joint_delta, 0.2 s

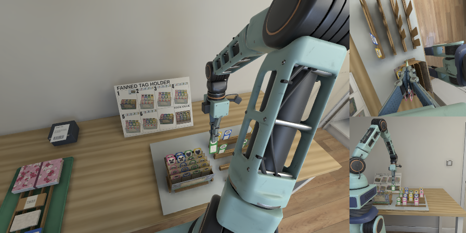R joints 42 29 27 111 -20 60 -94, 378 -160 222, -27 0 -96, -96 0 27, 0. Torso joints 443. Base. Head -15 45. Camera -1 114 782, 68 -18 -71, -26 -97 0

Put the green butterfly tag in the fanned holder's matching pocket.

R411584496393498615564499 B500500500 E500500
